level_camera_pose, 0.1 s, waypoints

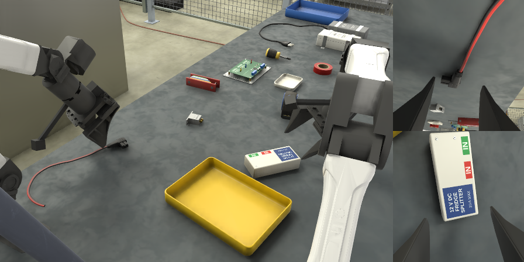R 236 518 692, -33 93 18, -36 -30 88, 75. L -235 543 735, 42 84 33, -60 -1 80, 56. Camera 590, 1 58 82, 100 -1 0
R559630423467593518464470588075 L441636434542584533440499580056

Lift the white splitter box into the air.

R559631423467593516466472590075 L442638435542585533439499580056
